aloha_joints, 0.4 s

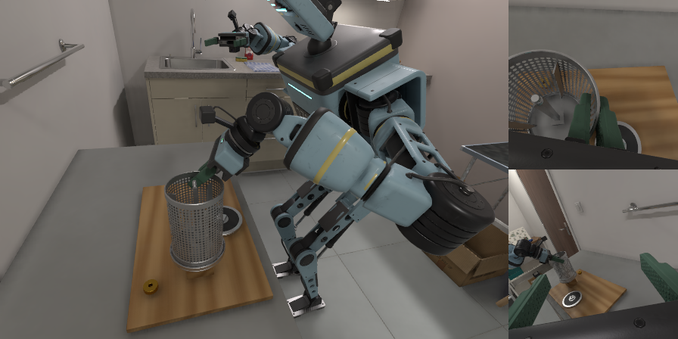R joints 106 114 -54 142 -14 22 -49, 372 -272 422, 65 76 -7, 75 -65 -9, 110. L joints 93 71 -51 127 -114 71 36, 534 299 222, 65 -20 -74, -30 -95 -1, 8. Torso joints 364. Base. Camera 570 761 533, -28 -81 -52, -95 29 7
[1.624, 1.236, -0.890, 2.210, -1.989, 1.235, 0.626, 0.08, 1.841, 1.990, -0.944, 2.486, -0.237, 0.378, -0.853, 1.00, 0.364, 0.000, 0.000, 0.000]

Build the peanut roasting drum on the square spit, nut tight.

[1.602, 1.240, -0.898, 2.213, -2.013, 1.215, 0.629, 0.00, 1.840, 1.989, -0.944, 2.486, -0.237, 0.377, -0.852, 1.00, 0.364, 0.000, 0.000, 0.000]
